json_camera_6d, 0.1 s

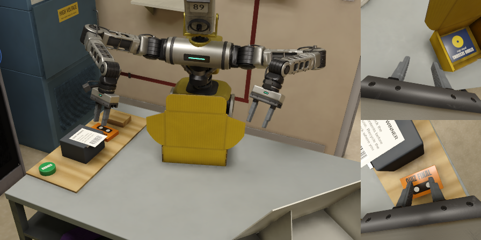R -314 3 1598, -24 93 28, -74 -36 56, 36. L 277 6 1471, -36 93 7, -77 -35 53, 52. Camera 933, 1 -84 -54
{"right": {"position": [-0.314, 0.003, 1.598], "rotation": [-0.623, 0.074, -0.779, -0.744, -0.361, 0.562], "gripper": 0.036}, "left": {"position": [0.277, 0.006, 1.471], "rotation": [-0.520, -0.137, -0.843, -0.773, -0.346, 0.532], "gripper": 0.052}}

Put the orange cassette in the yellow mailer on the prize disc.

{"right": {"position": [-0.314, 0.004, 1.600], "rotation": [-0.451, 0.136, -0.882, -0.876, -0.258, 0.408], "gripper": 0.043}, "left": {"position": [0.277, 0.006, 1.472], "rotation": [-0.520, -0.136, -0.843, -0.773, -0.346, 0.532], "gripper": 0.052}}
